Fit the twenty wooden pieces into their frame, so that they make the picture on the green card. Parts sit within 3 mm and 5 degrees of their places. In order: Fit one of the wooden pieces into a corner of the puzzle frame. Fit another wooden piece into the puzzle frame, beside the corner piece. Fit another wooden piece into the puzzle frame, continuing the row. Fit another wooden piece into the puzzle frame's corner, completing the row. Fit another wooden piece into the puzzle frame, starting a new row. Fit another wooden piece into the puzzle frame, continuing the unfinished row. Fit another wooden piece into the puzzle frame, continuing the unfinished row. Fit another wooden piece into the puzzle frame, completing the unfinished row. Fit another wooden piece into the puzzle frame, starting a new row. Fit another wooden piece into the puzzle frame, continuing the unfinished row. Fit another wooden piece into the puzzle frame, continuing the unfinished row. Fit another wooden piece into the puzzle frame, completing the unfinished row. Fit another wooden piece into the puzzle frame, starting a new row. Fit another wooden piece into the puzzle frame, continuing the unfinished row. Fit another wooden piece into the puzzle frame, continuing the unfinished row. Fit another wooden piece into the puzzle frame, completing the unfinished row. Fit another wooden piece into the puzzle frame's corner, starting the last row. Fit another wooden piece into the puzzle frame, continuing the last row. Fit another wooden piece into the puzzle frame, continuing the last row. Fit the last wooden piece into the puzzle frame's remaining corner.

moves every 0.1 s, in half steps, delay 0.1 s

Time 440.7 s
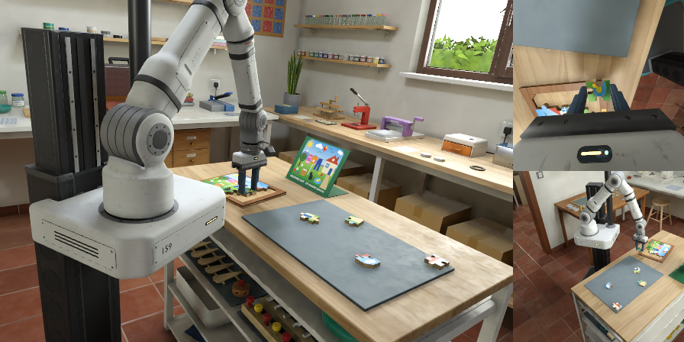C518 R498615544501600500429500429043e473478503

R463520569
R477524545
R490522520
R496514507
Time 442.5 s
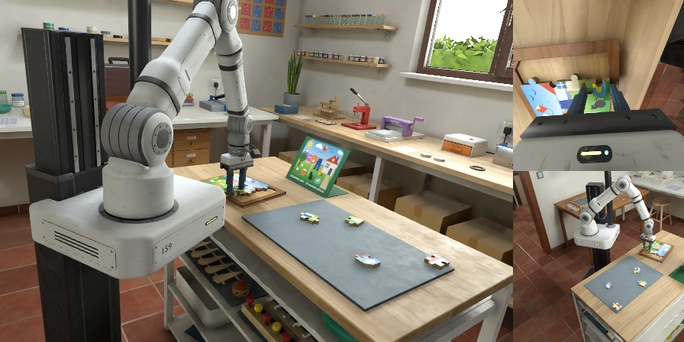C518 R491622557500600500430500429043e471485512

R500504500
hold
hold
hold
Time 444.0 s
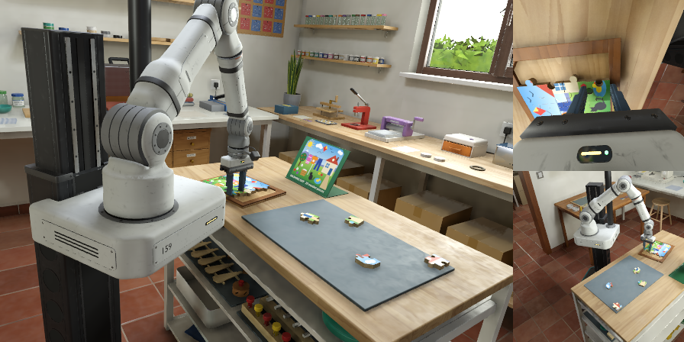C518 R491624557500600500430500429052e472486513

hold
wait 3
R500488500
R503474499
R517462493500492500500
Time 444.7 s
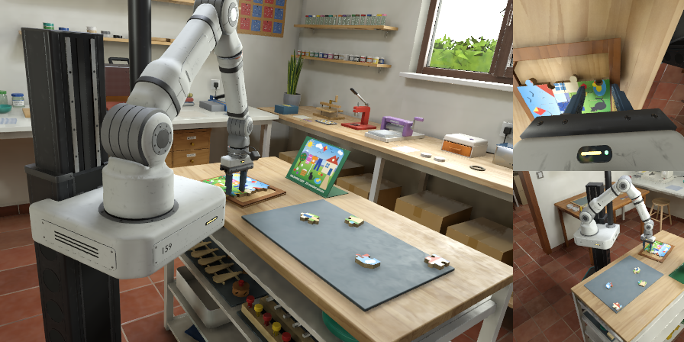C518 R491623557500600500430500429050e471485511

R539460484500482500500
R573466470500466500500
R601478459500454500500
R619490450500444500500
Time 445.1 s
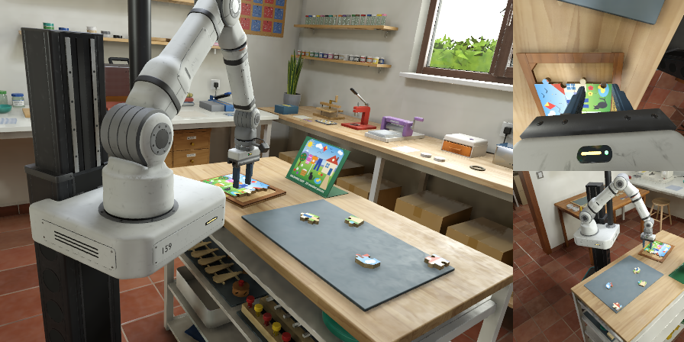C518 R502616553500600500443500418050e478481505

R625498449500440500500
R626500450498440499500
R626500450498440499500
R626500450501438498500
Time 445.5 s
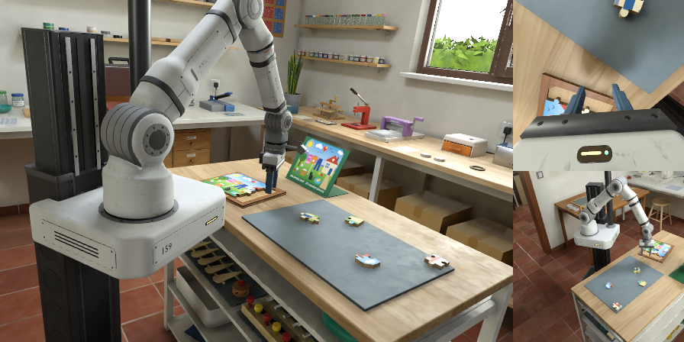C518 R527615542500600500481500402050e491483498

R627500448501436498500
R629498449501434498500
R626500450498434499500
R625500449498434499500
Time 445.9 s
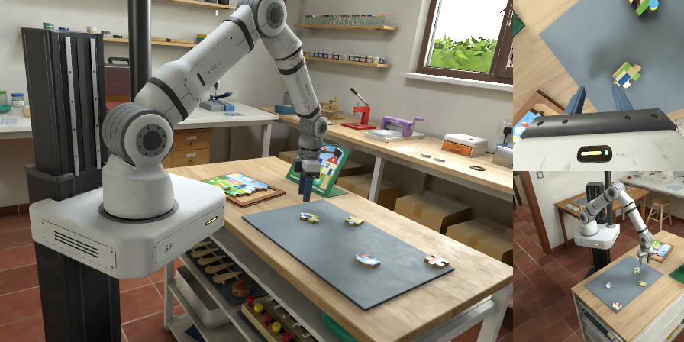C518 R553615531500600501526501403050e505489490

R621502451501434498500
R609506457501440498500
R592510464501450498500
R567514473498464499500
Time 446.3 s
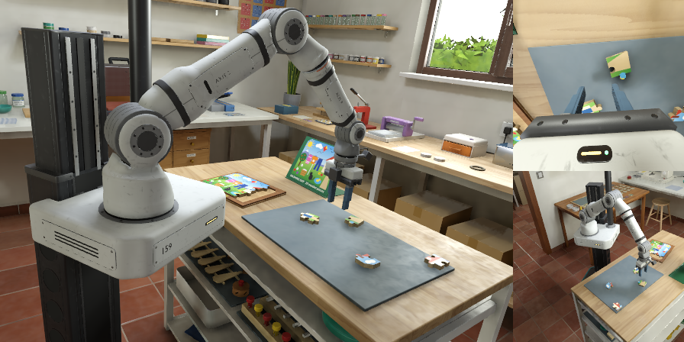C518 R577615520499600500565501424050e516498484

R542518483498476499500
R520518492501486498500
R505514498501496498500
hold
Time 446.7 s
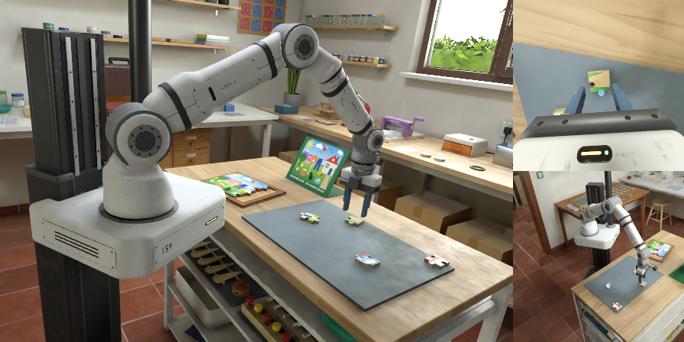C518 R584619517500600500576501435050e520502483

hold
R500500500500500500500
hold
hold
R501510498
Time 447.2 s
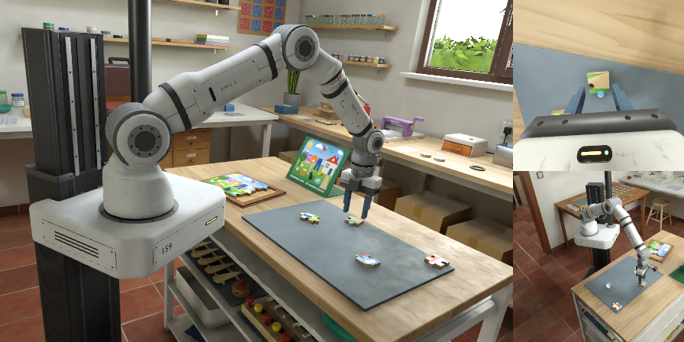C518 R584619517500600500576500435050e520503484

R501520498
R501524498
R498518499
R498512499
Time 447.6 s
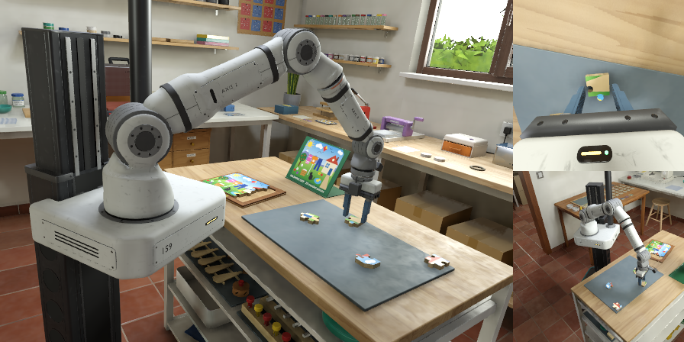C518 R584624517500600500576500434050e521505484

R500508500
hold
R500502500
R498500499500500500460
R500500500500500500460
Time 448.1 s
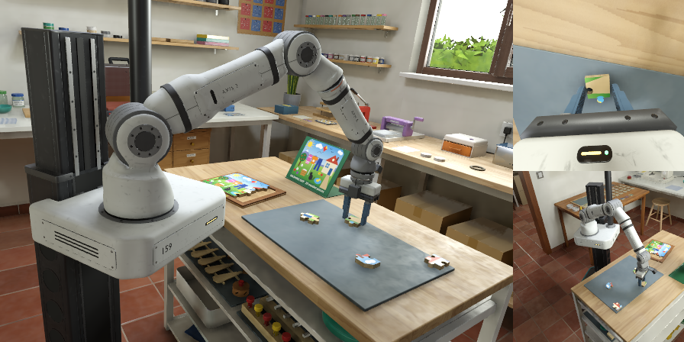C518 R584625517500600500576500434050e521506484

R500500500500500500460
R500500500500500500460
R500500500500500500490
R500500500500500500490
R500500500500500500490
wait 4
R500486500
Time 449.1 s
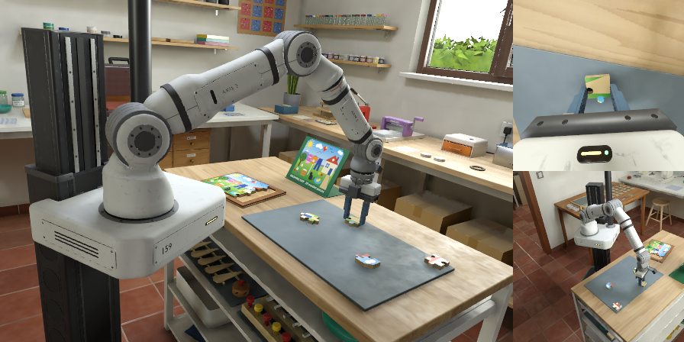C518 R584625517500600500576500434043e521506484

R496470500500502500500
R479458507500512500500
R456456516500526500500
R419466531498546499500
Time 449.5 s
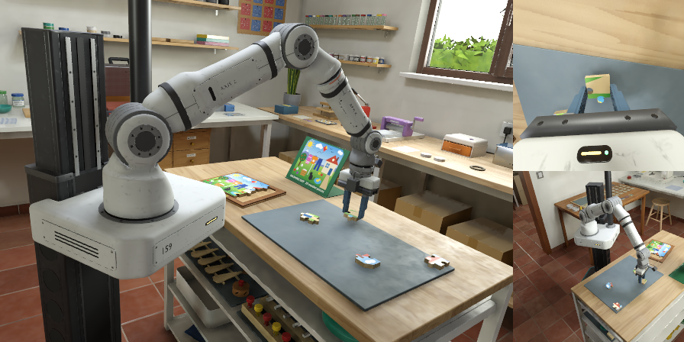C518 R580618518500600500569500428043e517499484

R389478542499564502500
R368490548499572502500
R366496549499576502500
R364498548499576502500
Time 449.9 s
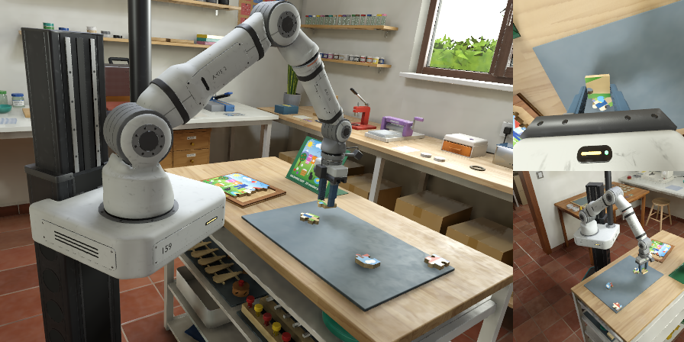C518 R556615528500600500528499404043e505489490

R364498548500574500500
R365500550502572501500
R365500550502572501500
R366500549501572503500
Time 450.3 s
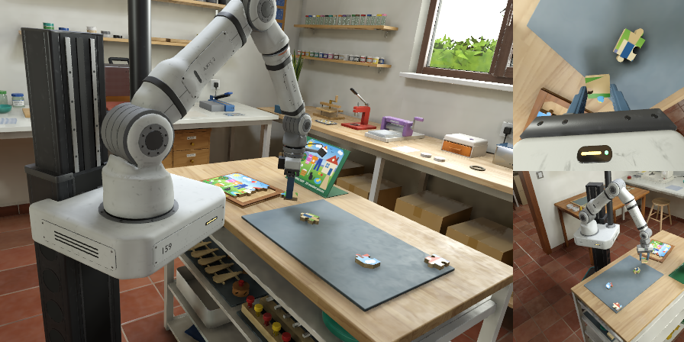C518 R532615538501600500483500401043e494483495

R368500548499568502500
R382504543499562502500
R398512538500552500500
R428520527502536501500
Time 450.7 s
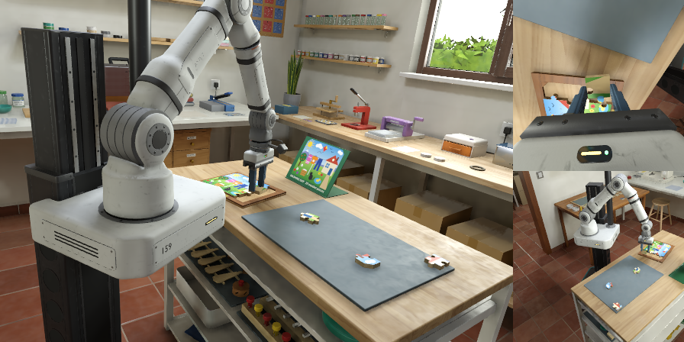C518 R504616549501600500438500422043e477480504

R454524515502522501500
R480522508501512503500
R494516504
hold
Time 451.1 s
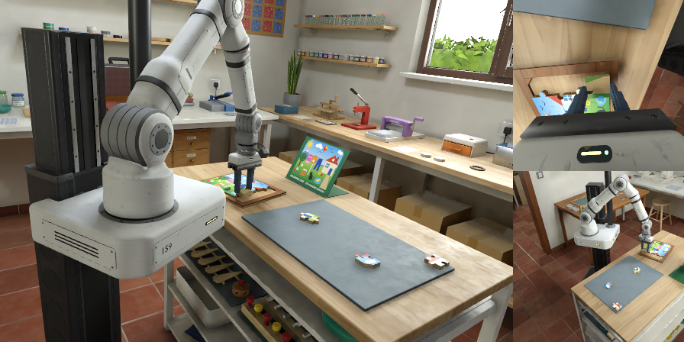C518 R498620551499600500430500429043e475482507

hold
hold
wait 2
R500504500
R498508499
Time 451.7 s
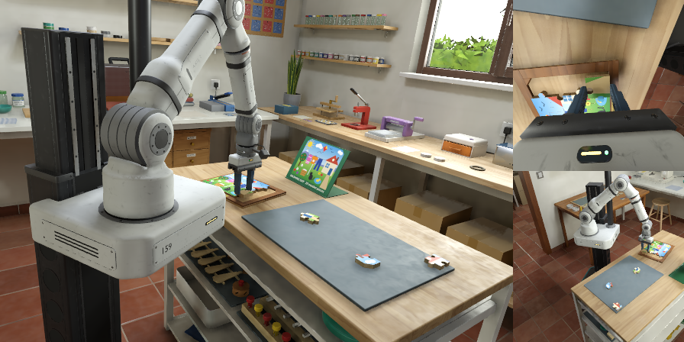C518 R498621551499600500430500429043e475483508

R498508499
R498506499
R500504500
R500504500
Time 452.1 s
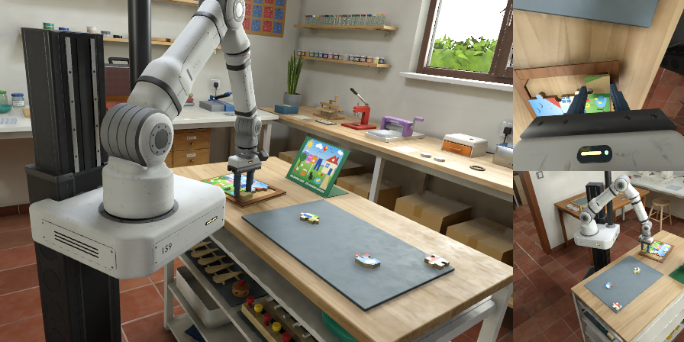C518 R498622551499600500430500429043e476484508

R500504500
hold
R500502500
R500502500
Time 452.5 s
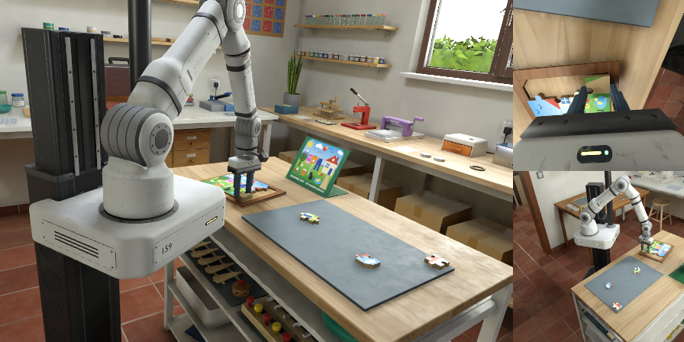C518 R498623551499600500430500429043e476484509

hold
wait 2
R502500501
hold
R500502500
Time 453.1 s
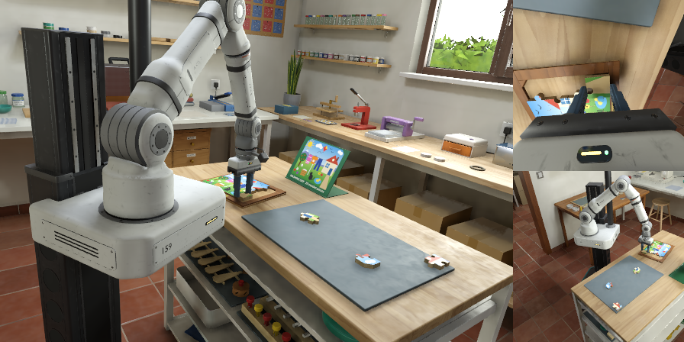C518 R498623551499600500430500429043e476484509

R500504500
R500506500
R500504500
R500504500
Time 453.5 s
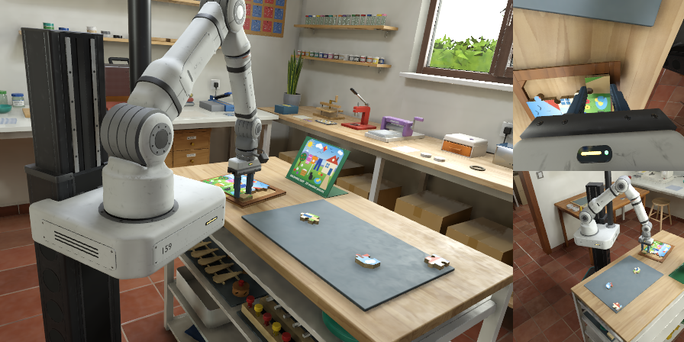C518 R498624551499600500430500429043e476485510

R500506500
R500506500
R500504500
R498502499
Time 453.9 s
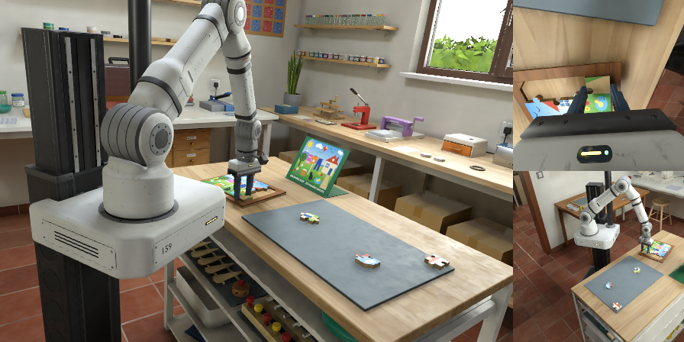C518 R498625551499600500430500429043e477486510

R500502500500500500510
R500502500500500500507
hold
hold
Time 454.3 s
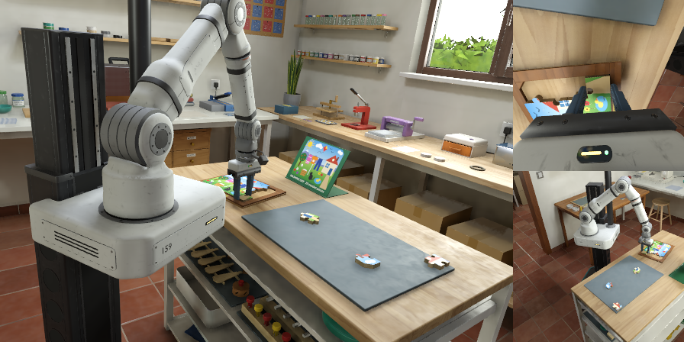C518 R498626551500600500430500429050e477486510

hold
hold
R500486500
R501472498500496500500
R511462492500480500500
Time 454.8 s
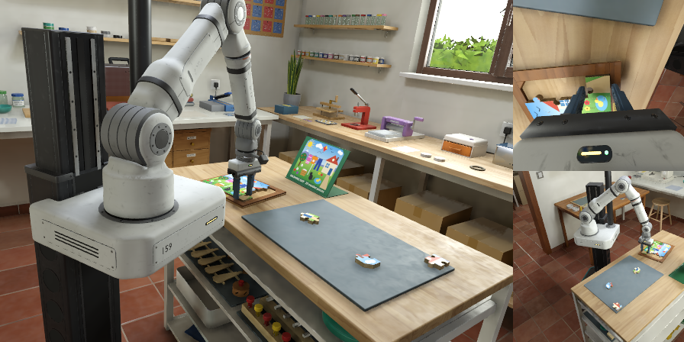C518 R498623551500600500430500428050e476484509

R523460485500458500500
R541464476500430500500
R554472469500408500500
R558484464500396500500
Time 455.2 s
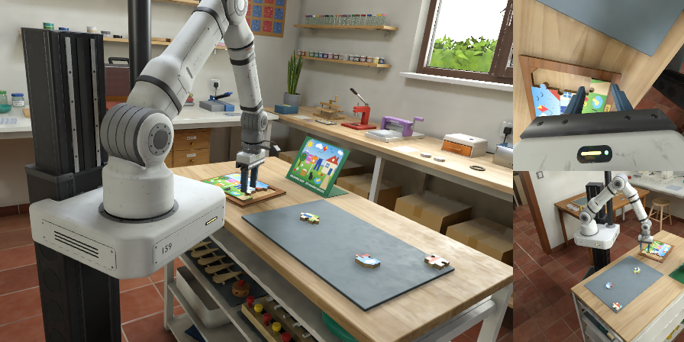C518 R505616546500600500468500405050e478480503

R561492464500392500500
R561498464501392498500
R563500464501390498500
R562500462500390500500
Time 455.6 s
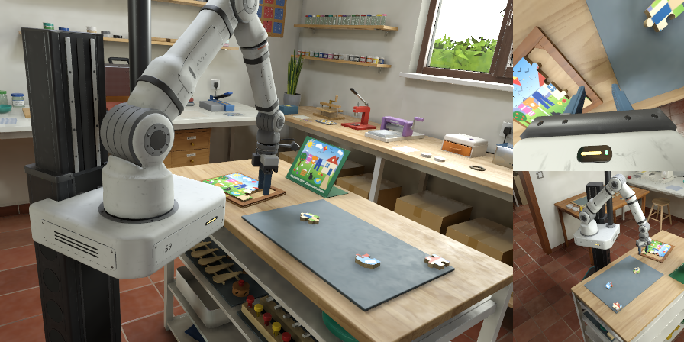C518 R516615540500600500534501406050e483479499

R562498462500390500500
R561500464501390498500
R561500464499390497500
R561500464498390499500
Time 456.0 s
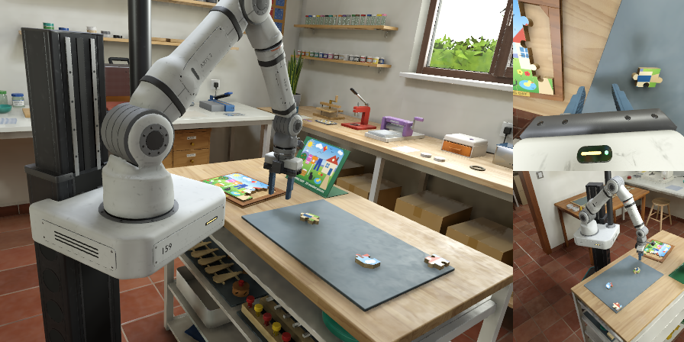C518 R529615532500600501590501457050e491480494

R561500464500390500500
R561502464500392500500
R559504463501394498500
R553506466501402498500
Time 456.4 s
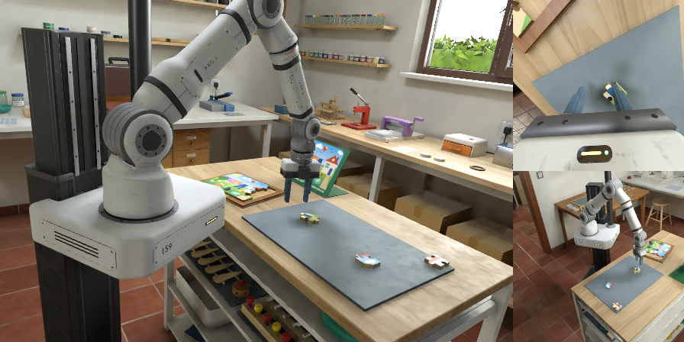C518 R542615523499600500591500541050e499482488

R546510472501416498500
R535514480500436500500
R522516487498456499500
R512514495501478498500
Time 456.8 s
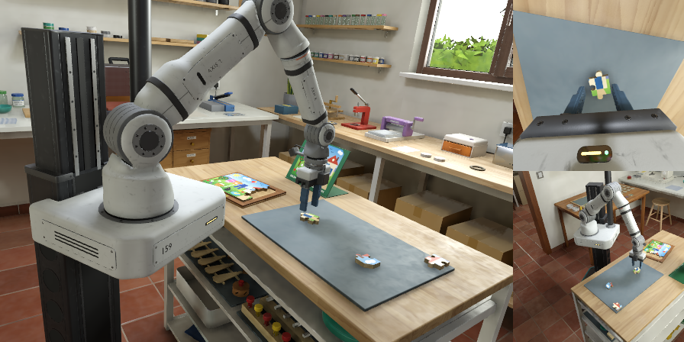C518 R550618518499600500562500578050e504485486

R504512497501492498500
hold
R500502500
hold
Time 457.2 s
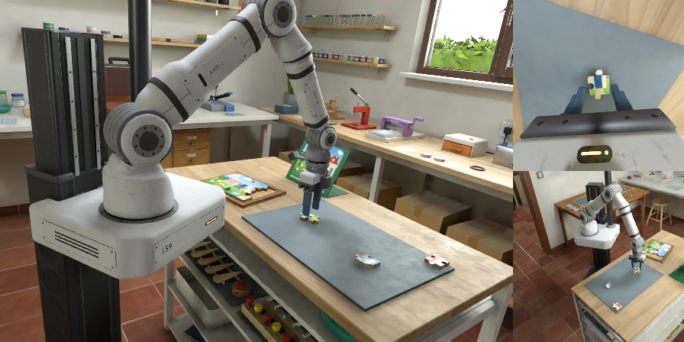C518 R550620518500600500559500581050e505486486

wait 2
R500510500
R502520501
R502524501
R500518500
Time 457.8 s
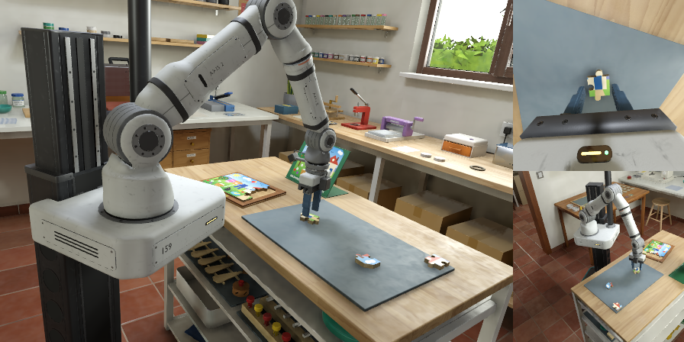C518 R551622518500600500559500580050e506488487

R498512499
R500508500
R500506500
hold
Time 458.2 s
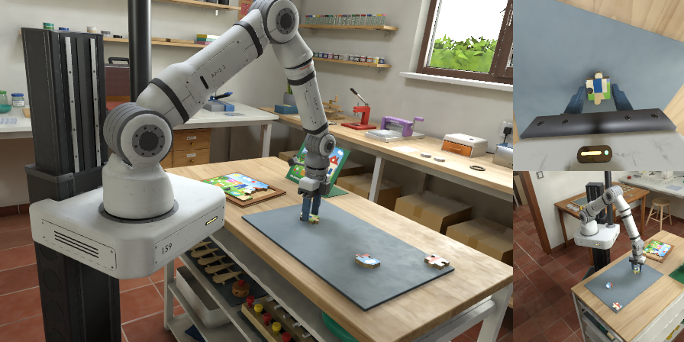C518 R551625518500600500559500580050e507489488

hold
R500500500500500500460
R500500500500500500460
R500500500500500500460
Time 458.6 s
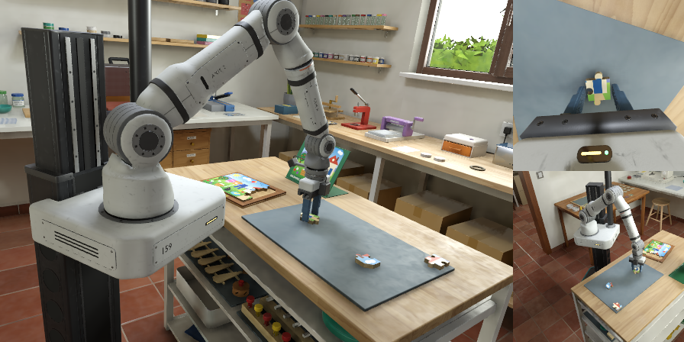C518 R551625518500600500559500580043e507490488

R500500500500500500460
R500500500500500500490
R500500500500500500490
R500500500500500500490
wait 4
R500484500
R497470501500504500500
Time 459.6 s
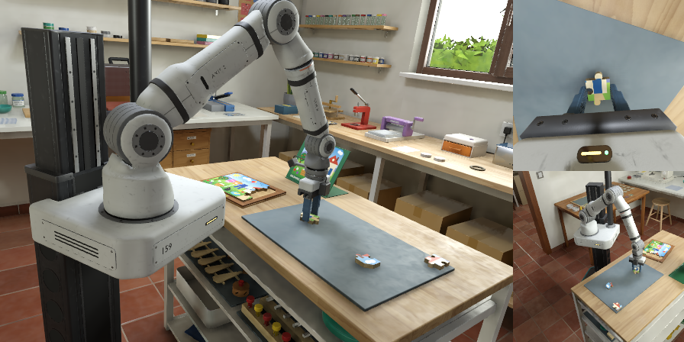C518 R551625518500600500559500580043e507490488

R484456514500518500500
R464456531499538502500
R438466556499566502500
R416480572500592500500
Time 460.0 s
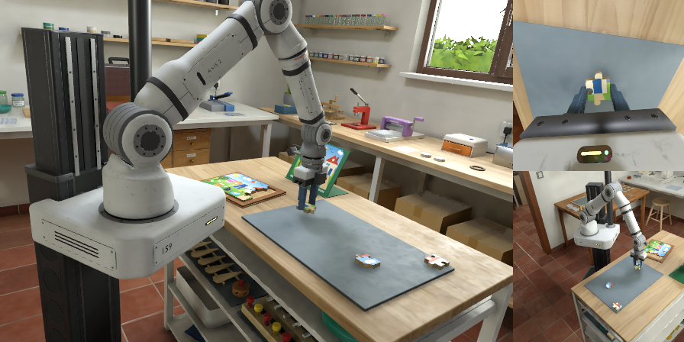C518 R544616524500600500578500562043e500483489

R404490584500604500500
R400496586499610502500
R400500586499610502500
R403502585500608500500
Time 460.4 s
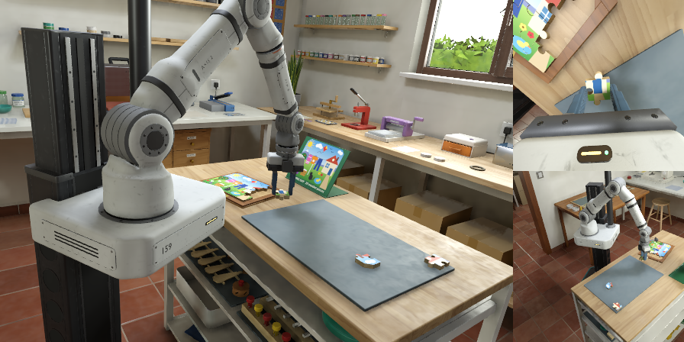C518 R527615539500600499600500501043e491482496

R411506578502598501500
R424512567502586501500
R444522548502564501500
R464526531500542500500
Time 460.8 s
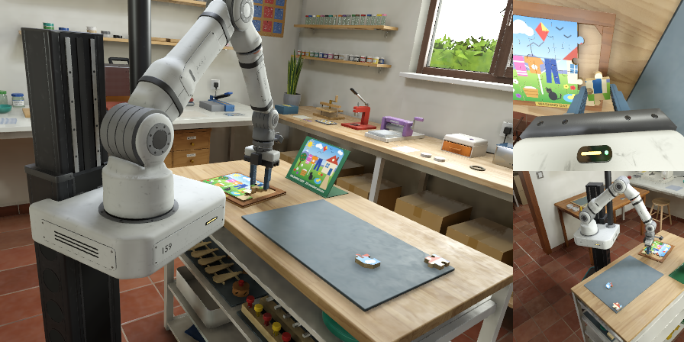C518 R509617556501600500577499437043e480485507

R484522514502520501500
R496514504
R500506500
hold
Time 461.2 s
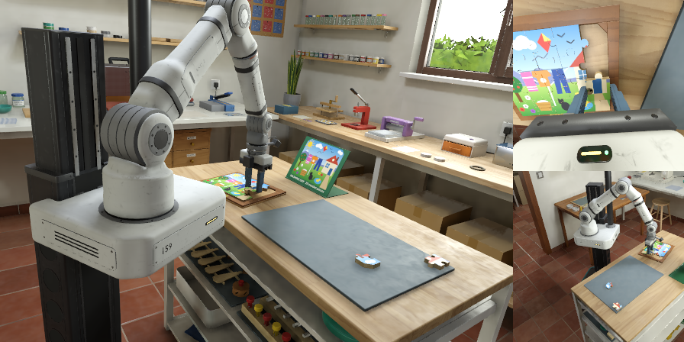C518 R507621558500600501571500430043e479487510

hold
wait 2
R501504498
R499508497
R499508497
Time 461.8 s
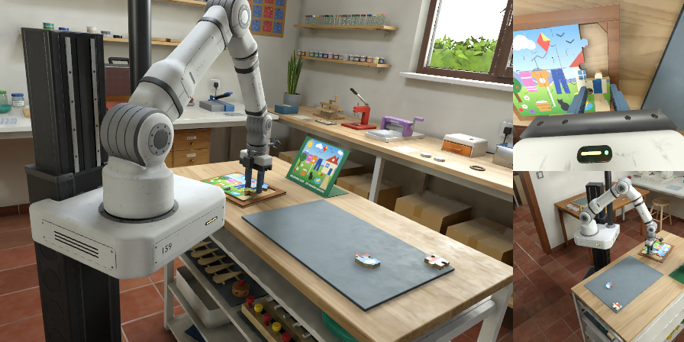C518 R507622558500600500571500430043e480487510

R500506500
R500504500
R500504500
R500504500
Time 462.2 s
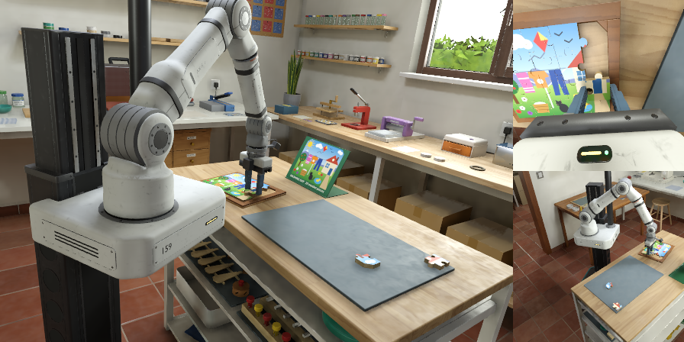C518 R507623558500600500571500430043e480488511

R500504500
hold
R500502500
hold
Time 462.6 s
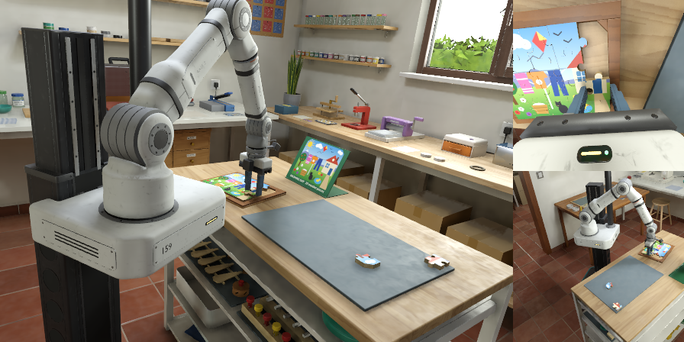C518 R507623558500600501571500430043e480489511

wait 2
R498500499
hold
R498502499
R500502500
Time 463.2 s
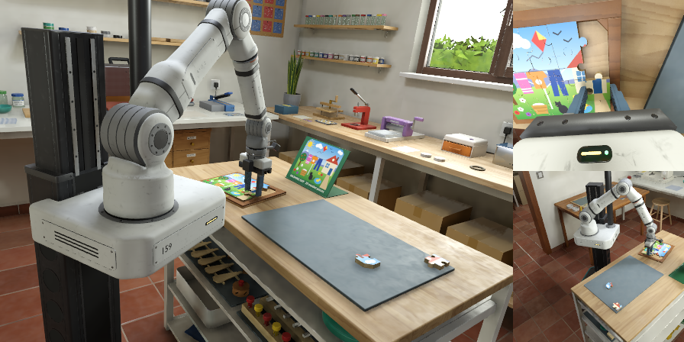C518 R506624558500600501571500430043e480489511

R500504500
hold
hold
R500500500500500500510
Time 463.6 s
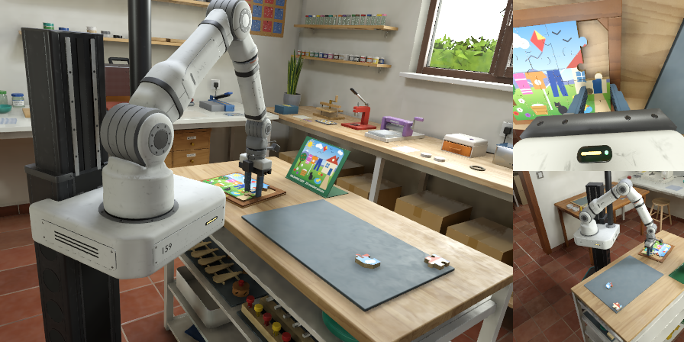C518 R506624558500600500571500430043e480489511

R500500500500500500507
hold
hold
hold
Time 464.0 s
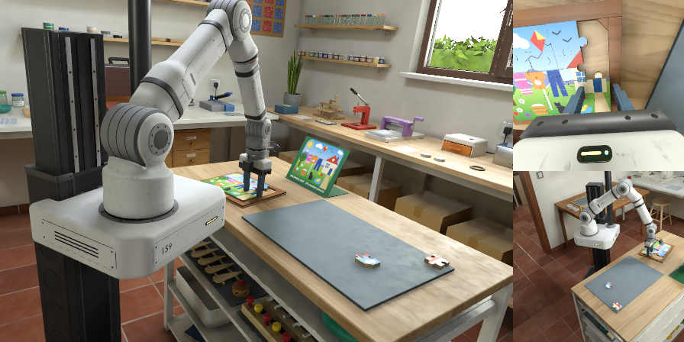C518 R506624558500600500571500430050e480489511

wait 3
R500488500
R504474497
R516460486500502500500
R537458472
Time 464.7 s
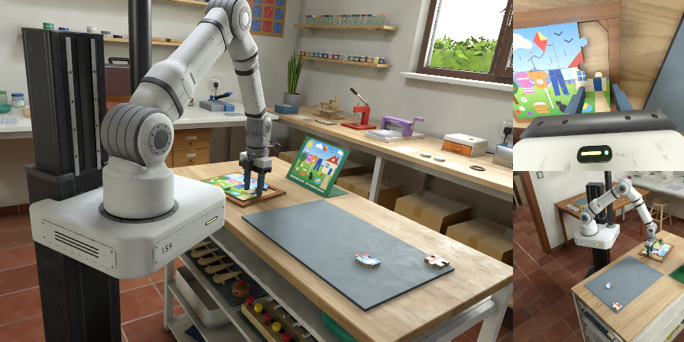C518 R507621557500600501571500430050e480486509

R567466451500506500500
R593480431499508502500
R610490419499510502500
R614496416498510499500
